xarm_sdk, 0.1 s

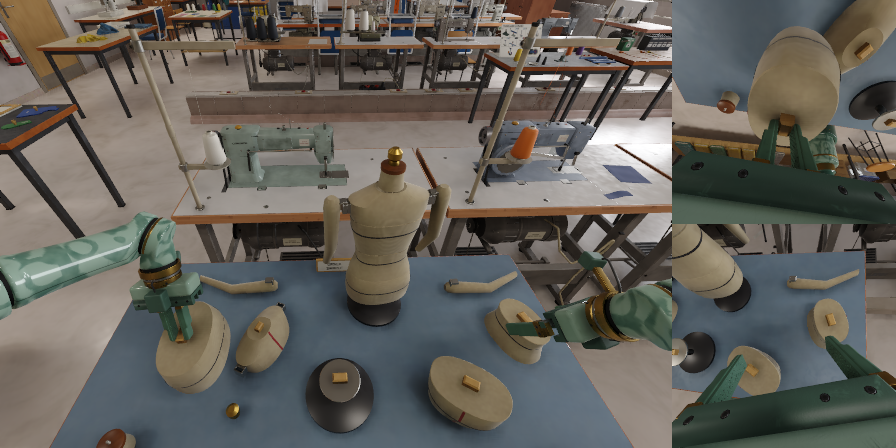R 410 -396 262, 48 15 -87, 29 -96 -1, 110. L 434 302 208, -40 -9 -91, 2 -100 9, 18. Base. Head -2 41. Camera 120 -2 768, 75 -2 -66, -3 -100 0
right.set_servo_cartesian([409.8, -395.8, 261.9, -179.3, -30.1, 16.3])
right.set_gripper_position(850)
left.set_servo_cartesian([433.9, 301.6, 208.1, 174.3, 23.6, -1.0])
left.set_gripper_position(137)
base.move(0.0, 0.0, 0.0)
head.move(-1.7, 41.3)

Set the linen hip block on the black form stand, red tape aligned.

right.set_servo_cartesian([409.5, -396.0, 261.9, -179.3, -30.1, 16.3])
left.set_servo_cartesian([426.3, 273.7, 214.5, 173.3, 24.7, 7.6])
left.set_gripper_position(0)
base.move(0.2, 0.1, 0.0)
